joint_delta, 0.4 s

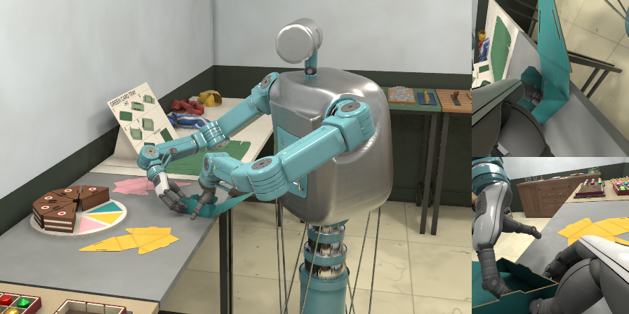R joints 45 36 -39 73 104 -83 -23, 444 -166 827, -63 40 -67, 57 82 -5, 23, tips 15 18 124, 21 57 124, 4 55 125. L joints 78 12 -95 98 62 -47 -41, 424 -97 824, 49 -10 -87, 49 85 18, 96, tips 15 21 118, 21 -114 119, 4 -116 120. Torso joints 271. Base. Camera 990 1576 1598, -37 -88 -31, -92 39 0

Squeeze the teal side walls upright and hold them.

R503495498497498502502484t501510498i500497499m500496499 L502496495499490490508500t500499500i501504502m500501501 B500500500
